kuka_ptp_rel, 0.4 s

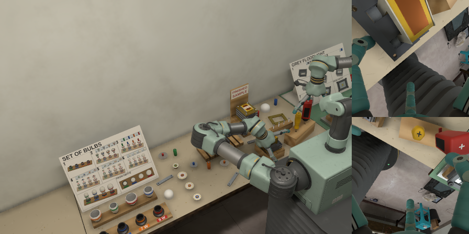R joints 131 56 -115 121 -100 106 -64, 389 -279 274, -1 0 -100, -1 -100 0, 142, tips 0 -112 126, 62 35 146, -61 35 146. L joints 95 24 -108 120 -112 52 -5, 388 -50 112, 0 -50 -87, 0 -87 50, 142, tips 0 112 126, 62 -36 147, -62 -35 146. Torso joints 349. Base. Camera -520 794 1344, 72 -28 -63, -44 -89 -12

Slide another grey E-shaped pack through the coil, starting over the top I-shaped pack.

R: PTP_REL {A1 0.43, A2 -0.09, A3 0.09, A4 -0.19, A5 0.22, A6 0.43, A7 -0.29}
L: PTP_REL {A1 0.16, A2 -1.31, A3 0.36, A4 -1.23, A5 0.47, A6 -0.26, A7 0.26}
L: SET_index({index_x -0.5, index_y 2.0, index_z -0.2})
SET_torso({t1 -3.3})
